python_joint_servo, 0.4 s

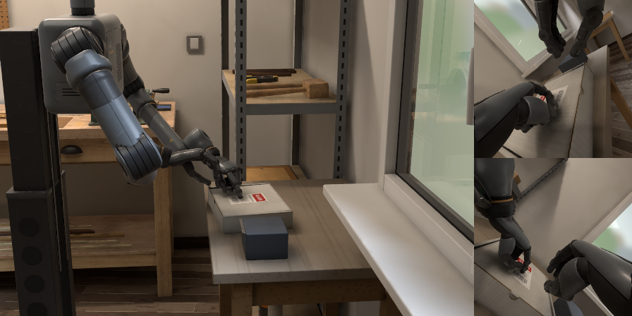R joints 32 26 -102 103 -48 -96 102, 388 40 136, 64 -7 -76, 76 15 63, 14, tips 17 31 123, 25 62 125, 6 62 125, -14 62 121. L joints 1 55 -54 103 -15 -4 52, 444 131 47, 24 -24 -94, -68 65 -34, 0, tips 35 -77 95, 29 -103 123, 6 -40 65, -13 -38 59. Torso joints 808. Base. Camera 447 -1736 699, 1 96 -27, 100 -1 0
right.servo_j([0.557, 0.450, -1.772, 1.801, -0.839, -1.671, 1.775])
right.gripper.move(0.014)
right.move_thumb(0.017, 0.031, 0.123)
right.move_index(0.025, 0.062, 0.125)
right.move_middle(0.006, 0.062, 0.125)
right.move_ring(-0.014, 0.062, 0.121)
left.servo_j([0.013, 0.964, -0.940, 1.805, -0.259, -0.072, 0.909])
left.gripper.move(0.000)
left.move_thumb(0.035, -0.077, 0.095)
left.move_index(0.029, -0.103, 0.123)
left.move_middle(0.006, -0.040, 0.065)
left.move_ring(-0.013, -0.038, 0.059)
torso.move(0.808)
base.move(0.000, 0.000, 0.000)

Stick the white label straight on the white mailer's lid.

right.servo_j([0.557, 0.451, -1.771, 1.800, -0.838, -1.667, 1.777])
right.move_thumb(0.017, 0.032, 0.124)
right.move_middle(0.006, 0.062, 0.124)
left.servo_j([-0.048, 0.919, -0.917, 1.788, -0.296, -0.068, 0.875])
left.move_thumb(0.035, -0.077, 0.094)
left.move_index(0.030, -0.109, 0.121)
left.move_ring(-0.013, -0.037, 0.060)
